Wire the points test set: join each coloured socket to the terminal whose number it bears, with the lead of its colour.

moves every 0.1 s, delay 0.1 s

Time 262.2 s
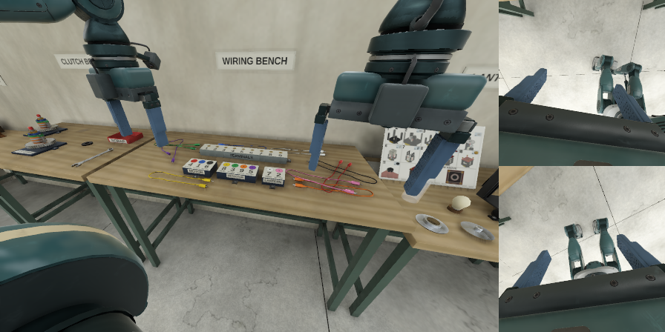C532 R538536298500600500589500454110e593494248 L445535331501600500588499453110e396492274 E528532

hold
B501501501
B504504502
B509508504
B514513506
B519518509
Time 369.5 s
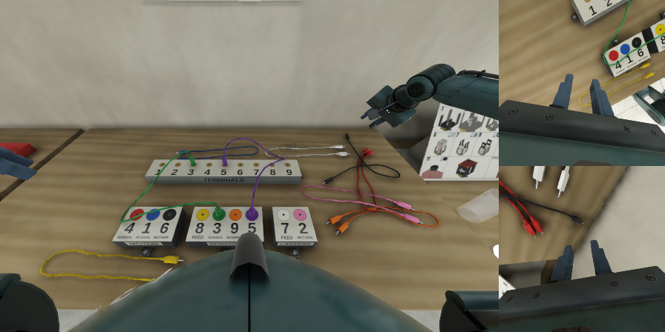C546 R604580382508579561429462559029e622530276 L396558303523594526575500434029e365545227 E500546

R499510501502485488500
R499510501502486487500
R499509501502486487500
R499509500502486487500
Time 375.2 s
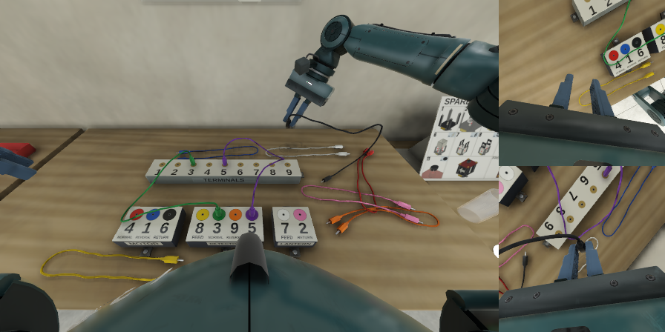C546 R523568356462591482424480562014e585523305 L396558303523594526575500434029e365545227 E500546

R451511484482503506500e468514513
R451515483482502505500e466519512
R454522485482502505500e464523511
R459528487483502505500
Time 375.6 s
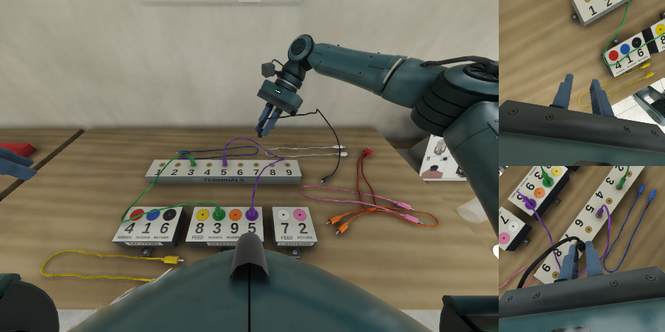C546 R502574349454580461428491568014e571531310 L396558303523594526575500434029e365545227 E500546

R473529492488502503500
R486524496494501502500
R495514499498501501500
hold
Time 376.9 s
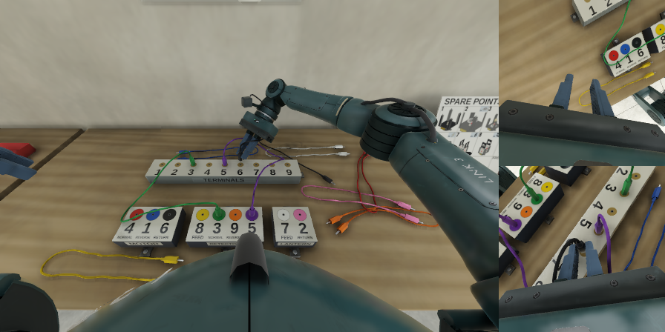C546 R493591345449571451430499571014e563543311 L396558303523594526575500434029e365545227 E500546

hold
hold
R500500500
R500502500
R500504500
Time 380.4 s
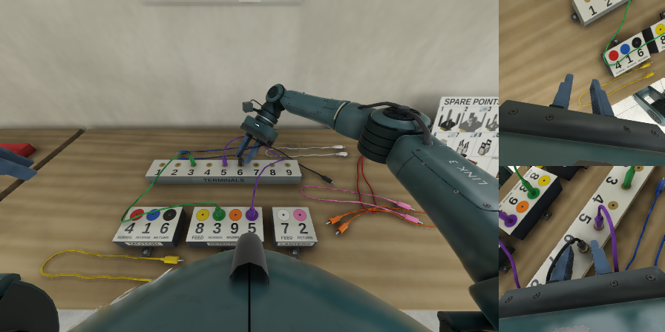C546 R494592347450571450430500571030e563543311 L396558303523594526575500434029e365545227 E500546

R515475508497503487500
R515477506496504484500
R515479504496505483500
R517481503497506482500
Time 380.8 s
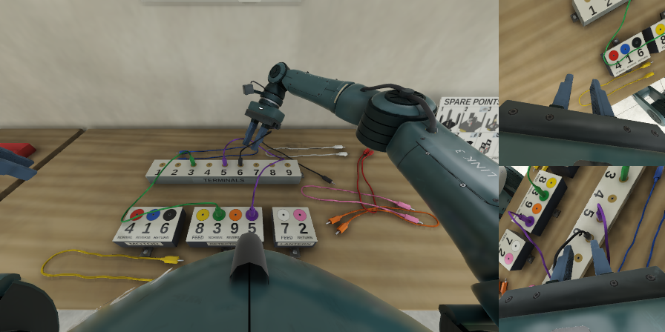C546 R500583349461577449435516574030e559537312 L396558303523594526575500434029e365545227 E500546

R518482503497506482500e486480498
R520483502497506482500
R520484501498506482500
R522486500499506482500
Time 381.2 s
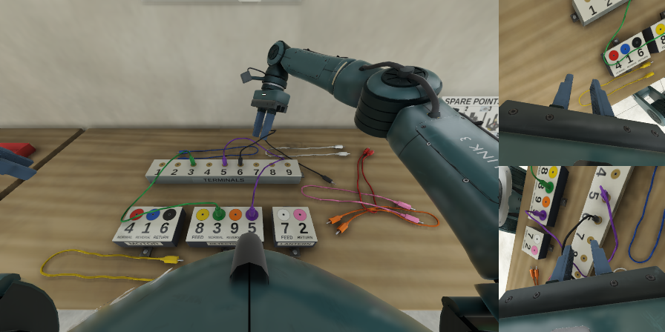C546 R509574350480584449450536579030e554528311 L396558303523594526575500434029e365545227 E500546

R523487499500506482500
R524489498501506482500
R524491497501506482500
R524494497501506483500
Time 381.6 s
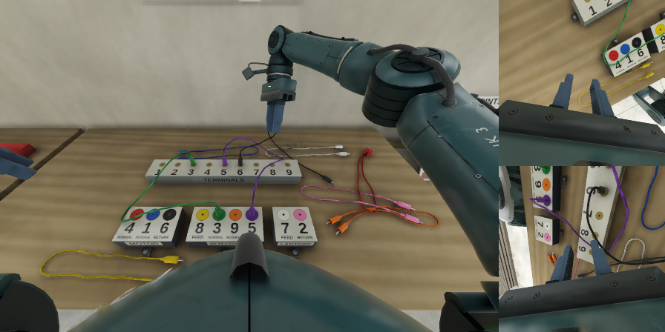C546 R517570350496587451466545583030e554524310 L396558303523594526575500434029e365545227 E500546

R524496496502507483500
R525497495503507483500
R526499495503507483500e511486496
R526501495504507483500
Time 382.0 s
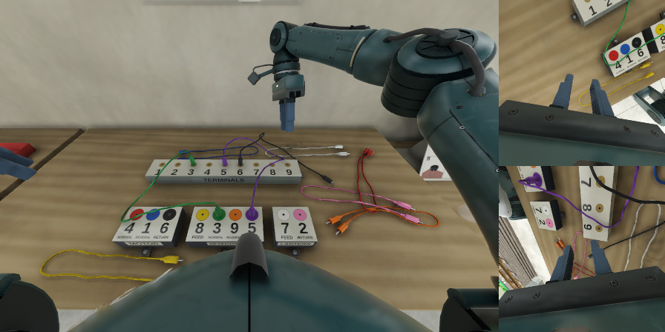C546 R529568348515588454489548587030e560517309 L396558303523594526575500434029e365545227 E500546

R524504494505507483500
R523507494505506483500
R523509494506506483500
R522512494507507484500
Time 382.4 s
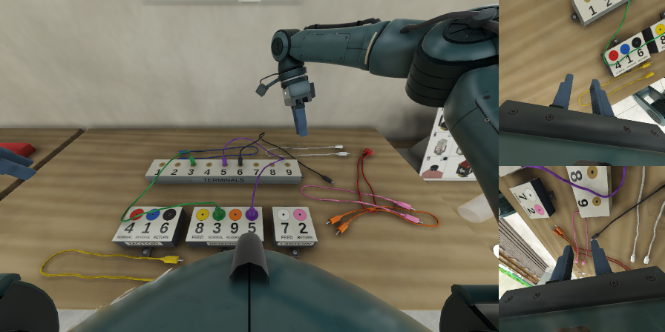C546 R539571346533585459508541591030e565513307 L396558303523594526575500434029e365545227 E500546

R520514494507507484500
R518517494507506484500e502496498
R515519495508506484500
R513521495509506484500
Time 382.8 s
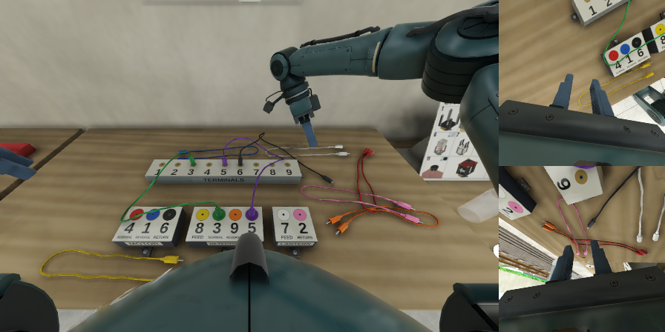C546 R547577343549580465525526593030e567512306 L396558303523594526575500434029e365545227 E500546

R510523496510505485500
R508524497510505485500
R506524498509505486500
R503523499507503490500e489509504
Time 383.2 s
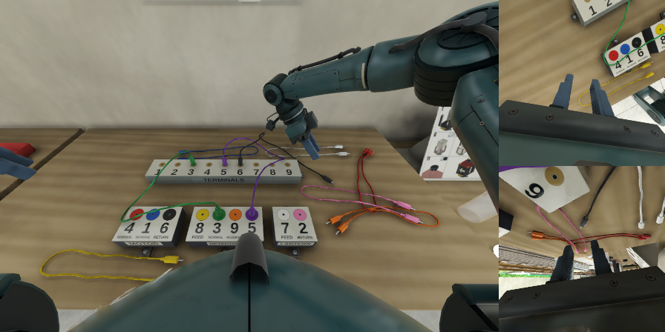C546 R551587342563572472535506593030e563515308 L396558303523594526575500434029e365545227 E500546

R502520499504502495500e492507503
R501512499502501498500
R500504500
hold
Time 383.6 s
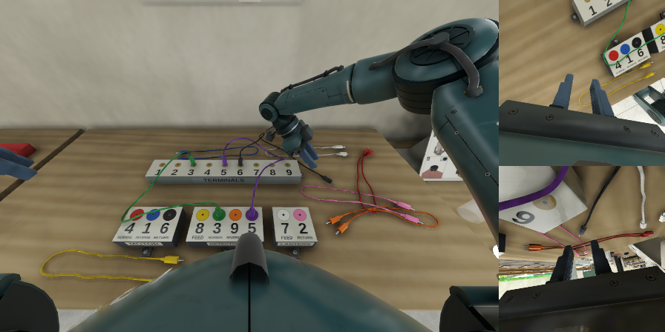C546 R551593342566570474537500593030e561517309 L396558303523594526575500434029e365545227 E500546

hold
R507505498500506500500
R513510495500512500500
R517513494500515501500
R516512495500515501500
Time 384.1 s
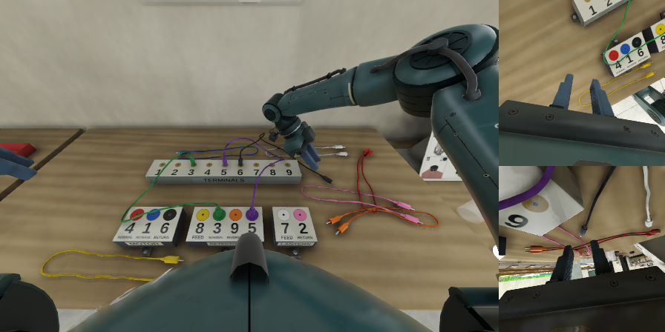C546 R554595341564570468545500589030e563519309 L396558303523594526575500434029e365545227 E500546

R515512495500515500500
R515512495500515500500e517517501
R515512495500515501500
R515512495500514501500
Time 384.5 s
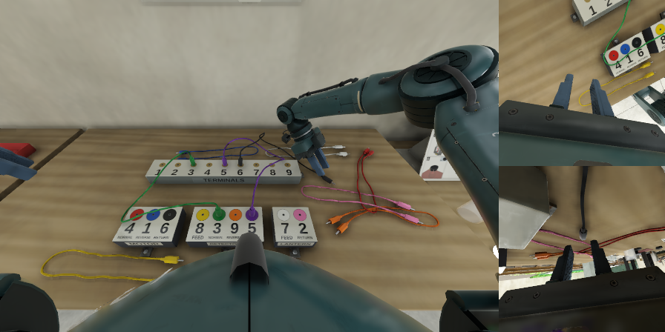C546 R560600339555571455563500578030e569525309 L396558303523594526575500434029e365545227 E500546

R510513496500509500500
R505514497
R502513498
R501510500
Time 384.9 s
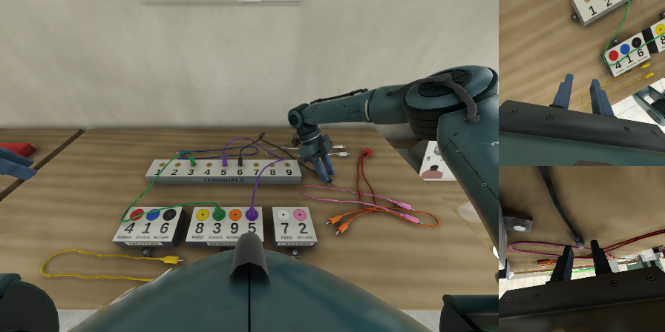C546 R565606337548571448573500568030e574530309 L396558303523594526575500434029e365545227 E500546

R500506500
hold
hold
R499503500
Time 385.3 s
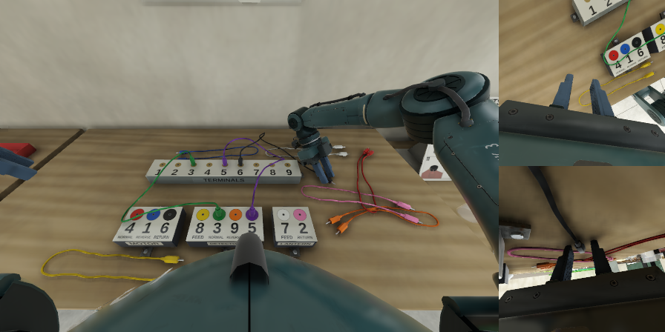C546 R565607337548570448573500568030e574531310 L396558303523594526575500434029e365545227 E500546

R499501500500500500470
hold
hold
R499501500
hold
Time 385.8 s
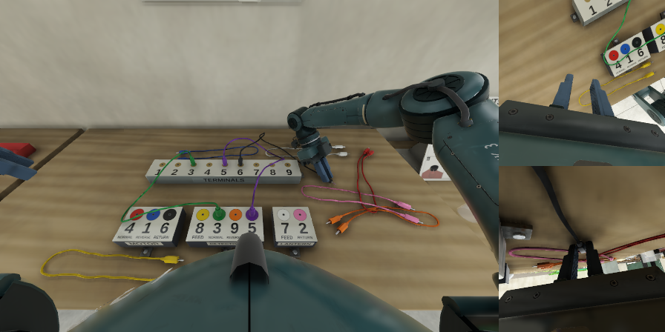C546 R565607337548570448573500568014e573531310 L396558303523594526575500434029e365545227 E500546

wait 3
R499490500
R497477500501500501500
R490462498503500506500e511469492
R482454496505499510500
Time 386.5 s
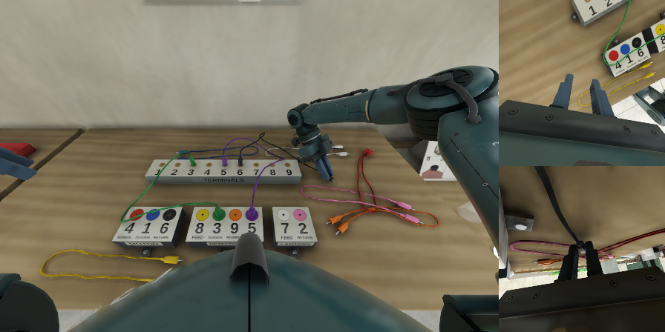C546 R564601336547572449573501568014e576524308 L396558303523594526575500434029e365545227 E500546

R475452495507499513500
R470455493508499514500
R464458492508499515500e511471485
R460461491508499515500
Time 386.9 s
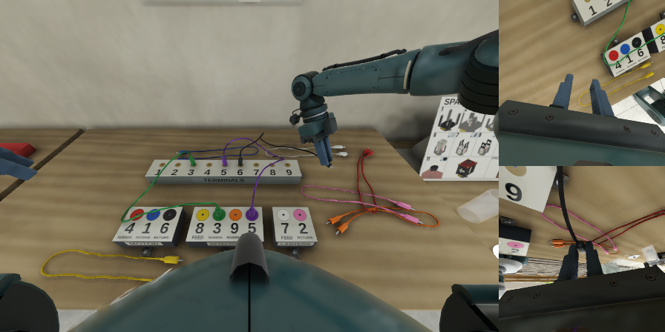C546 R553582334533584458571507570014e582511302 L396558303523594526575500434029e365545227 E500546

R456465491505499513500
R454468491502499512500
R452471490500499512500e487489499
R451473489500499514500e488490499
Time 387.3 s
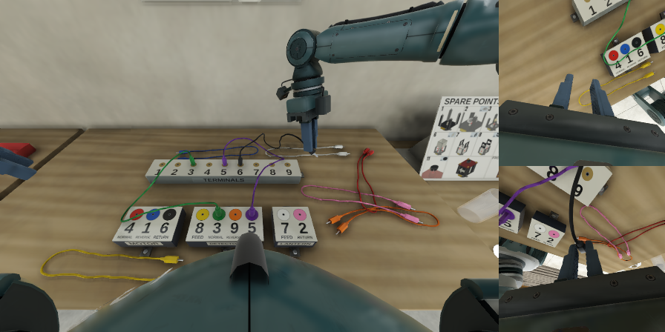C546 R534567330517592464568515572014e580504300 L396558303523594526575500434029e365545227 E500546

R454477489501500516500e494494499
R458482491501501519500e502499499
R465487492503501519500
R470490493505501519500
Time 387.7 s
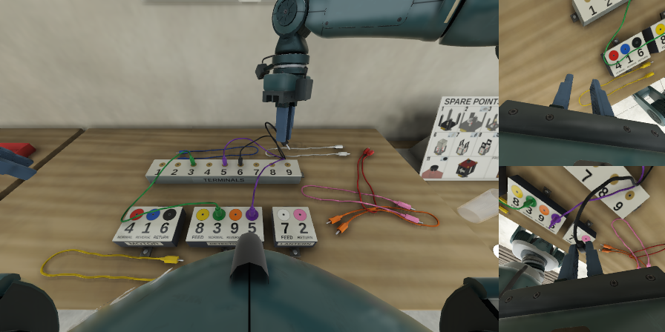C546 R515558326495594465563530572014e579503299 L396558303523594526575500434029e365545227 E500546

R473492494508502518500
R475494494510502517500
R475495494512502515500e515497492
R474495494513502514500
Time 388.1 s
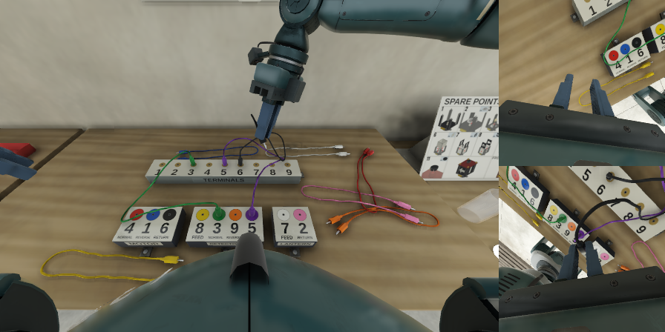C546 R505555324473593475556536574014e585504298 L396558303523594526575500434029e365545227 E500546

R471496493514502512500
R468498492516502511500
R462500490517502510500e492486495
R457502487517502509500e483481496
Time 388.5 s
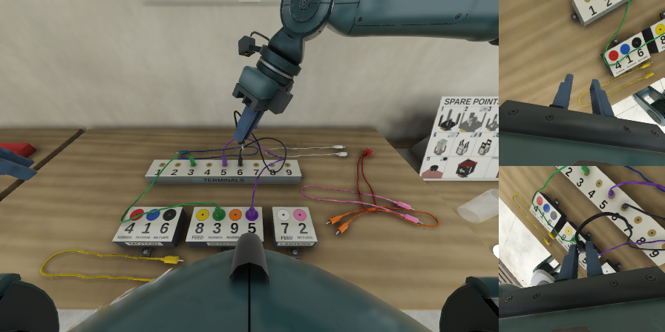C546 R491554320454589499552528580014e586500295 L396558303523594526575500434029e365545227 E500546

R452505485516501509500e471477496
R450509484515501508500
R450514483513501506500
R451519483512500504500
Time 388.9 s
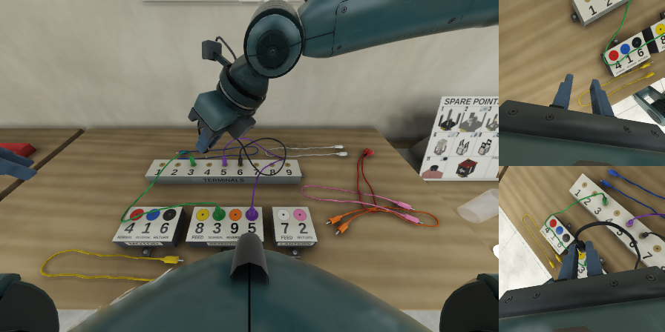C546 R474556315445582517551517584014e576492293 L396558302523594526575500434029e365545227 E500546

R455527484510499502500
R461534486508500500500
R472539491507500500500e450506500
R481541494507500502500e472531523
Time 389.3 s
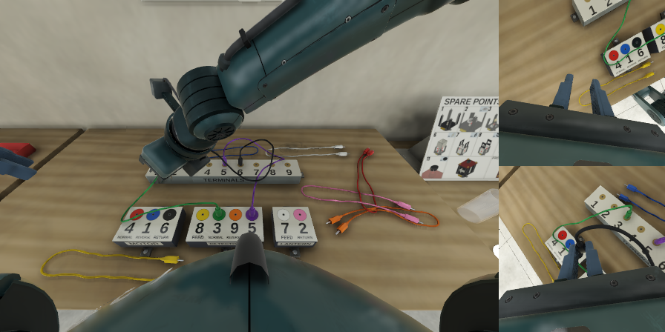C546 R455567308442577528550506586014e550483288 L396558303523594526575500434029e365545227 E500546

R488538498506500504500
R492531499505500504500
R497521500
R499510500502500501500
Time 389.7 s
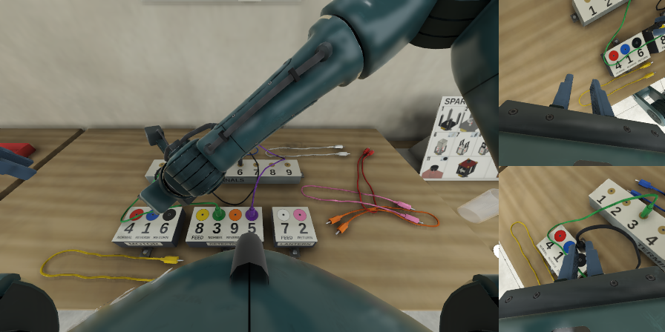C546 R449583305439571534549501587014e541499299 L396558303523594526575500434029e365545227 E500546

hold
hold
hold
R500510501
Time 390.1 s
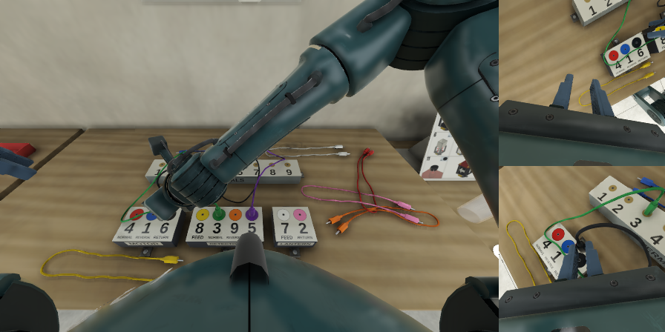C546 R448584305438570535549500587014e542501300 L396558303523594526575500434029e365545227 E500546

R500519501
R500518498
R501510494
R501504491e496500499
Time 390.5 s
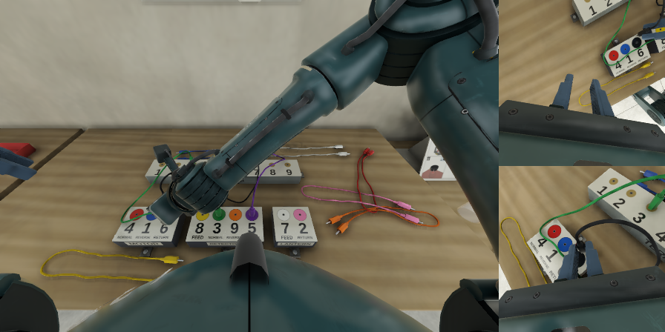C546 R448590305438570535550500587014e541506303 L396558302523594526575500434029e365545227 E500546

R500500491e495496497
R500499492e497498498
R500500493
R500500495
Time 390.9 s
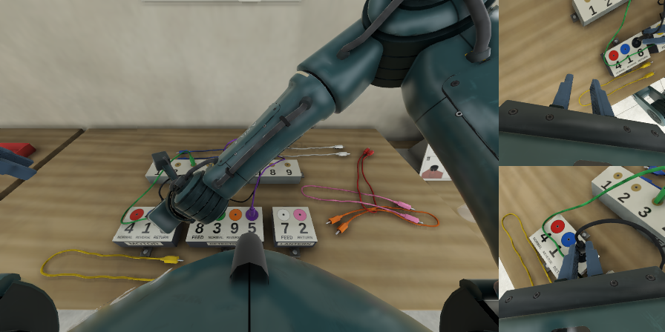C546 R449591301438570535550500587014e539506302 L396558303523594526575500434029e365545227 E500546

hold
hold
hold
R499502501
R498503501
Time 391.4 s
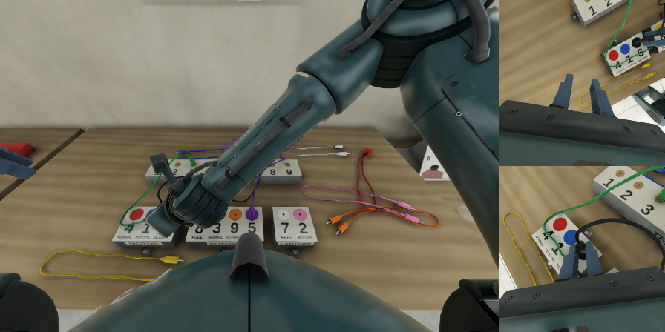C546 R449590300438570535550500587014e539506302 L396558303523594526575500434029e365545227 E500546

R499505500
R500507500
R500509500
R500511500
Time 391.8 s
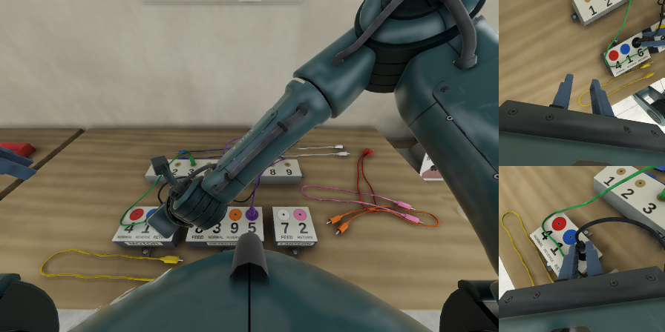C546 R448592301438570535550500587014e538508303 L396557303523594526575500434029e365545227 E500546

R500512500
hold
hold
R500506501
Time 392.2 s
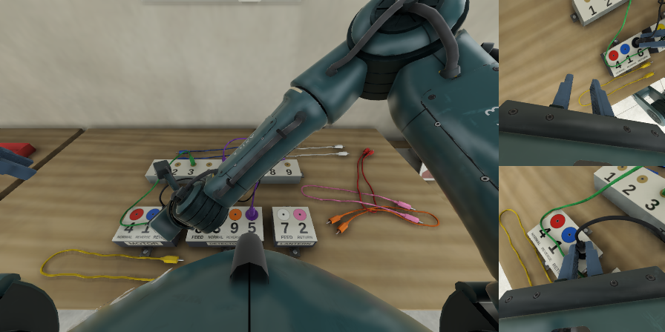C546 R448594300438570535549500587014e538510304 L396558303523594526575500434029e365545227 E500546

R500510501
R500513501
R500513501
R500513501
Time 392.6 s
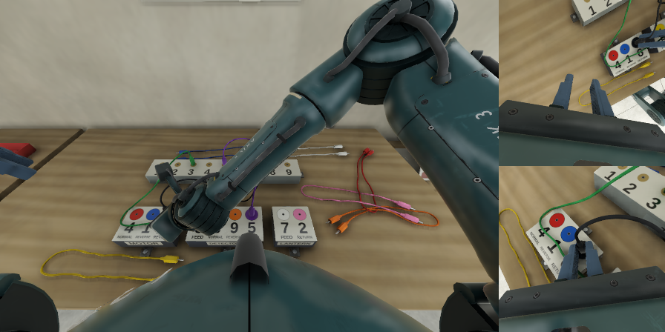C546 R448595301437569536549500587014e538512305 L396557303523594526575500434029e365545227 E500546

hold
hold
R500506501
R500500501e496490495
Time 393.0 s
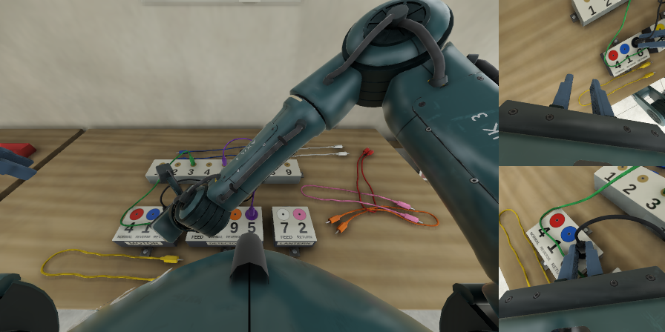C546 R448595301437569536549500587014e539512305 L396558303523594526575500434029e365545227 E500546

R500499501
hold
R500499501
hold
R500499501500500500516
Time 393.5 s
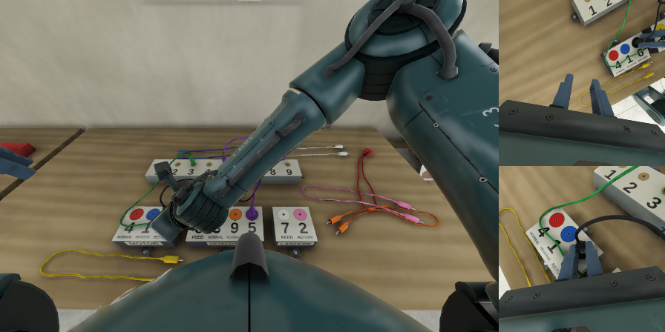C546 R448595300438570535549500587014e538510304 L396557303523594526575500434029e365545227 E500546

hold
hold
R500500499
R501499499
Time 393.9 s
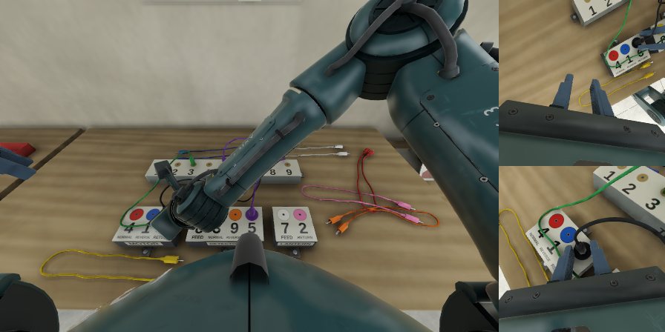C546 R448595301438570535549500587030e538510304 L396557303523594526575500434029e365545227 E500546

R506491497
R514481496500500499500
R528472496497500495500
R540468496495500491500e529445473
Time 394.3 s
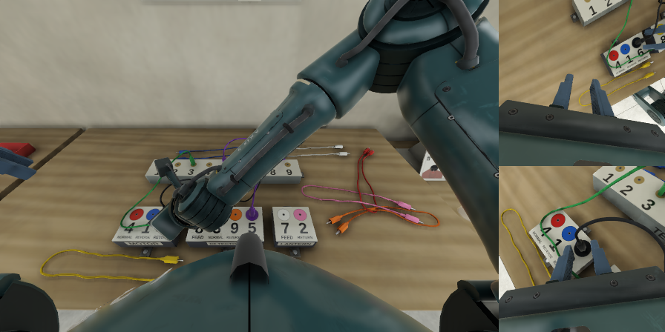C546 R451591300438571535549500587030e541506303 L396558303523594526575500434029e365545227 E500546

R548470498493500489500e530439462
R551474501493500488500e529444456
R551478504493501488500e539465468
R552481505493501488500e551489484
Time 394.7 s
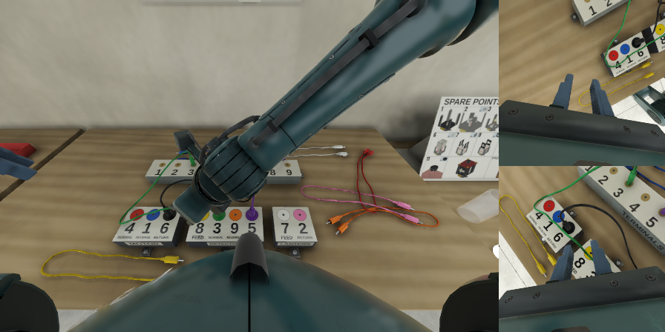C546 R473578300452583528550500587030e558481286 L396558303523594526575500434029e365545227 E500546

R556485506492500487500e558505496
R557487506491499487500e557512498
R540493504494499490500e538511498
R517498502497500495500e515506499
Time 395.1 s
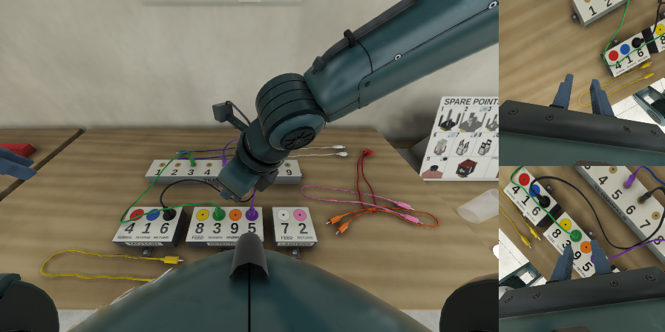C546 R495572302467593518550501587030e579484284 L396558303523594526575500434029e365545227 E500546

Re501501500
R500500500
hold
B497504500
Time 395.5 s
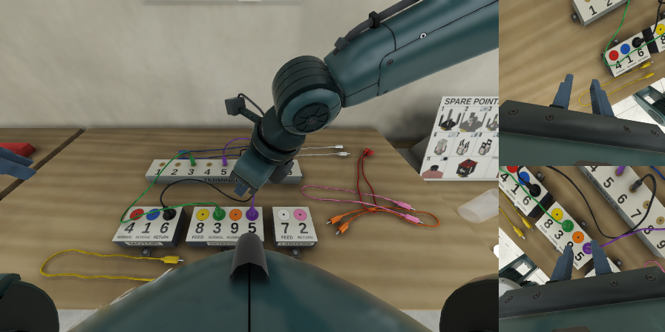C546 R497571302469594517550501587030e580484284 L396558303523594526575500434029e365545227 E500546

B491511500
R499500500 B483519500
B478526500
B474530500
